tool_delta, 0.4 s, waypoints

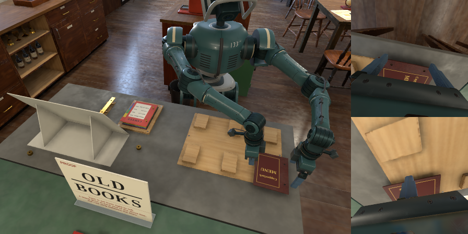R 313 779 593, 15 99 -5, 32 -1 95, 0. L 468 780 543, -7 100 3, -32 0 -95, 110. Base. Camera 820, 0 67 74, 100 -1 0

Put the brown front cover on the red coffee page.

R500499519500499499500 L502502517500500500500
